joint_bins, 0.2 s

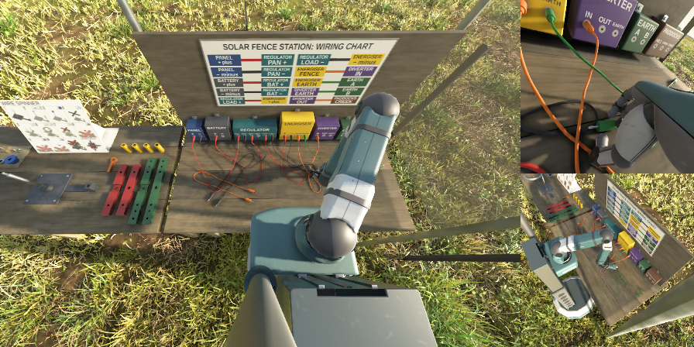R joints 25 67 126 -52 26, 450 -152 -1, 19 20 -96, 70 -71 -1, 18, tips 17 23 107, 17 70 108, 6 43 74. Torso joints 786. Base. Head 0 64. Camera 2 173 896, 44 0 -90, 0 -100 0

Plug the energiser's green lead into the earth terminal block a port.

128 129 127 128 128 50 128 128 128 128 128 128 128 128 128 128 128 128 128 128 128
